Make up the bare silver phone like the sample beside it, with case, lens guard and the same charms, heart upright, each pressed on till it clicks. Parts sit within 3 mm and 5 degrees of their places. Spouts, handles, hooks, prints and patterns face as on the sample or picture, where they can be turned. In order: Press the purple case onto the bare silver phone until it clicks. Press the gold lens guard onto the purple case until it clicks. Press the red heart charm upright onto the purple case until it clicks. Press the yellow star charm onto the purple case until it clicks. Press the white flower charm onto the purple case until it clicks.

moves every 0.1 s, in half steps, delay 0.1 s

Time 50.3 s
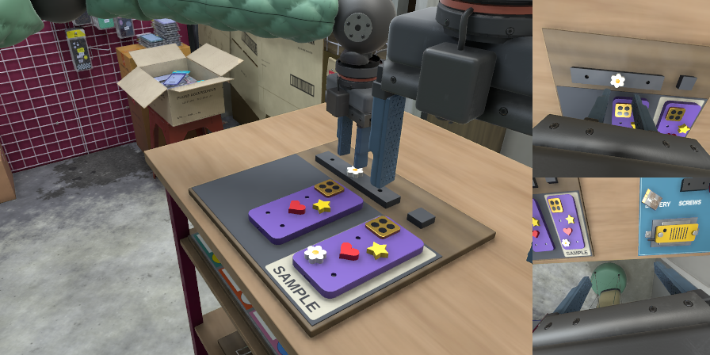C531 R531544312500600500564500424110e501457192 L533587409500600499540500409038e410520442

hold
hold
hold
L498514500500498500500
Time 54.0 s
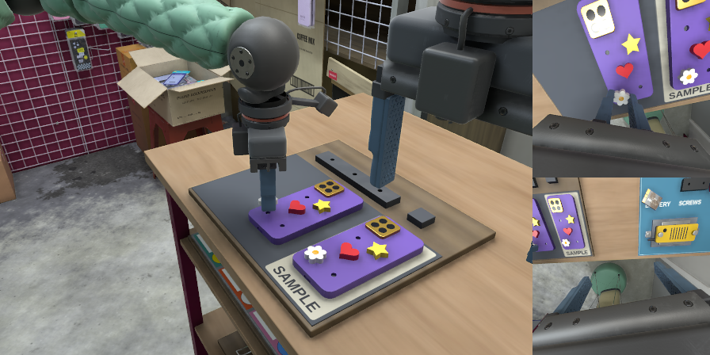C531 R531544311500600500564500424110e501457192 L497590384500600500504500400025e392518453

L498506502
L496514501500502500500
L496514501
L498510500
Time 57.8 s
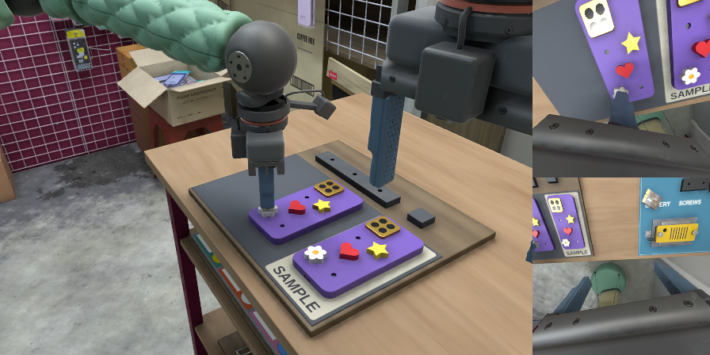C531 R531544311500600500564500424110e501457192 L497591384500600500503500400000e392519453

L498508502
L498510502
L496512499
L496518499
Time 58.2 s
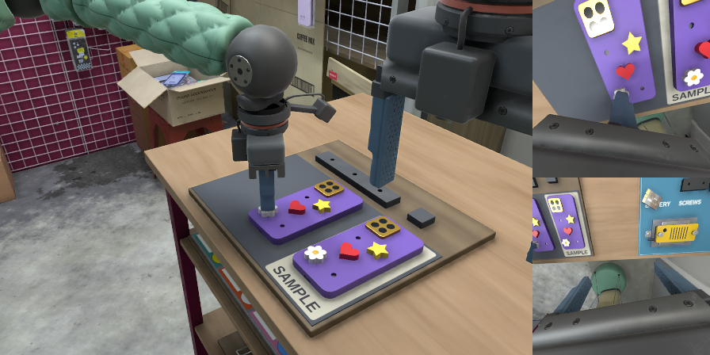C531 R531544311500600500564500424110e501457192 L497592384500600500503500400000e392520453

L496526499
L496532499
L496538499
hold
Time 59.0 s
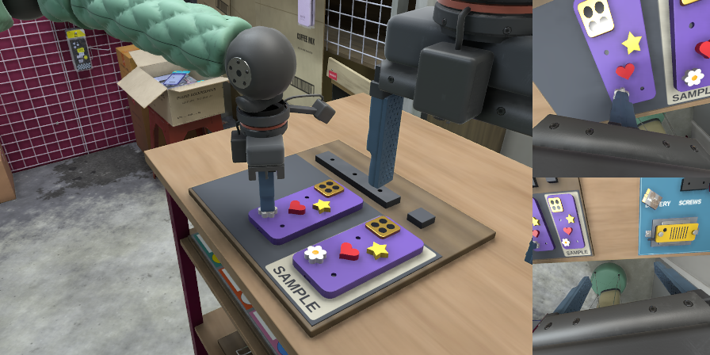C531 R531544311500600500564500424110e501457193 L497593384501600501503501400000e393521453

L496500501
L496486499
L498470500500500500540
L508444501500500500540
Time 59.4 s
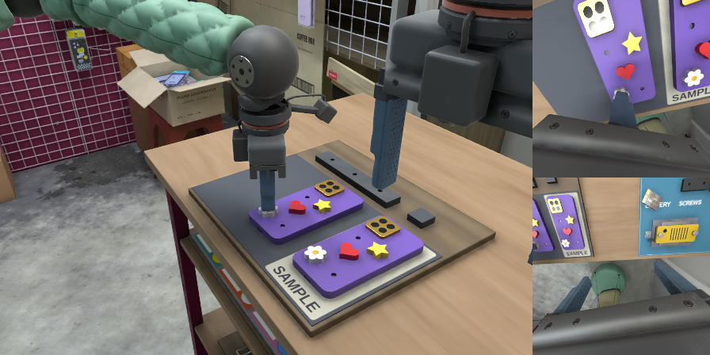C531 R531544312500600500564500423110e501457192 L498592384500600500503500400000e393519453

L525426506500500500540
L545424510500500498528e530470477
L558430516
L553444513500500500500
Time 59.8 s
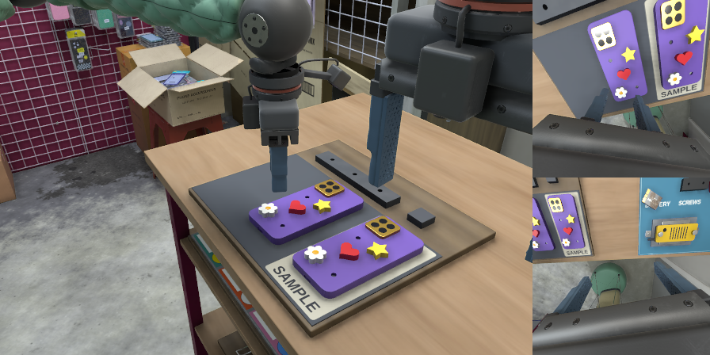C531 R531543311500600500564500424110e501457192 L503579385500600500503500400044e395514450

L539458511
L517476505
L502488502
L496496501
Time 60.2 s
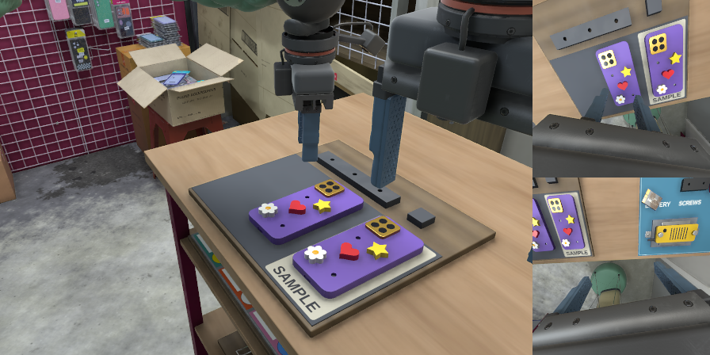C531 R531544312500600500564500424110e501457192 L512570388500600500503500400044e400510446

hold
hold
hold
hold
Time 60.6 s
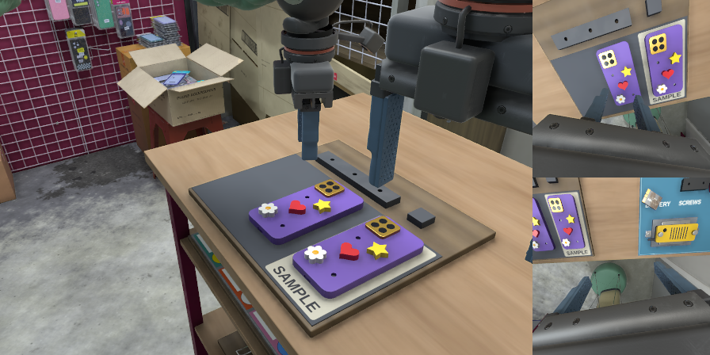C531 R531543311500600500564500424110e501457192 L512570388500600500503500400044e400510446

L498500502
hold
hold
hold
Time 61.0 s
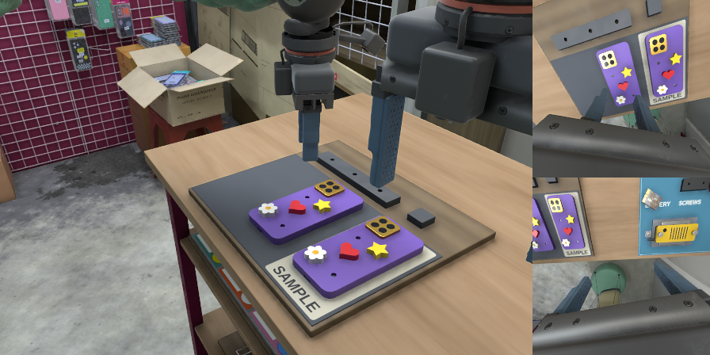C531 R531544311500600500564500424110e501457192 L512570388500600500503500400044e400510446

hold
hold
hold
hold
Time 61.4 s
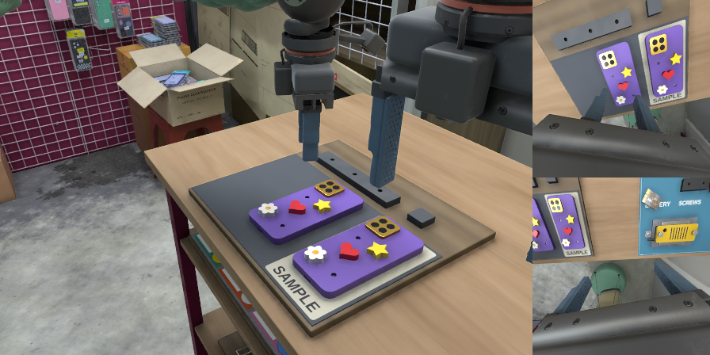C531 R531544311500600500564500424110e501457192 L512570388500600500503500400044e400510446

hold
hold
hold
hold
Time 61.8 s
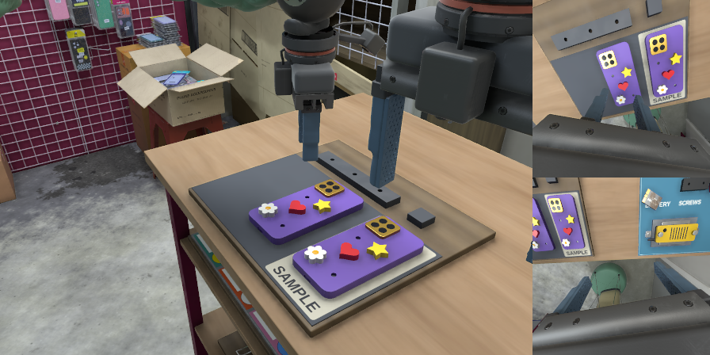C531 R531544311500600500564500424110e501457192 L512570388500600500503500400044e400510446

done
